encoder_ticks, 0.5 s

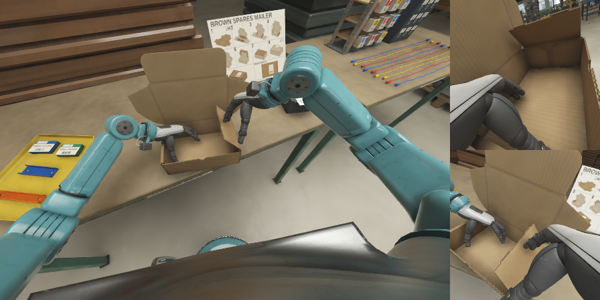R joints 58 38 -41 124 60 -89 64, 453 -93 975, -23 40 -89, 97 17 -18, 96, tips 15 -12 123, 20 97 127, 4 106 126. L joints 43 27 -37 92 69 -68 -6, 500 70 837, -24 -32 -91, -69 72 -7, 96, tips 17 14 122, 21 -106 124, 4 -107 125. Torso joints 268. Base. Head -10 56. Camera 151 -13 1311, 55 -10 -83, -18 -98 0
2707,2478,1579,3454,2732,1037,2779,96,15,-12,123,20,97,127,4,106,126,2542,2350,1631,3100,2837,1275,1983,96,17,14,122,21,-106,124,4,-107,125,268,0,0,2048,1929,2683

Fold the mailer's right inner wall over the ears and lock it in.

2806,2374,1448,3365,2672,928,2725,96,15,-12,123,21,99,126,4,106,125,2528,2347,1627,3085,2834,1286,1970,90,10,7,123,21,-106,125,1,-97,127,267,0,0,2048,1929,2683
